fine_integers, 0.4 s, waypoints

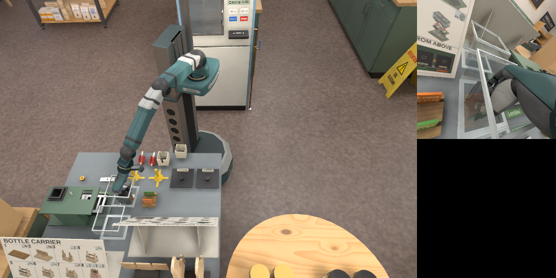R -45 -781 833, 12 -9 -99, -33 -94 4, 25, tips 15 20 124, 15 78 125, 6 44 68. Base. Camera 645 -1256 2067, -26 59 -76, 94 34 -5
-4504,-78102,83285,30276,-5017,1967,2538,1502,2050,12431,1548,7802,12529,642,4374,6833,0,0,0

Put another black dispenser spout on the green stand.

-4568,-78021,83588,30272,-5024,1952,1035,1625,3871,12022,1716,5972,12230,643,4376,6442,12,0,3
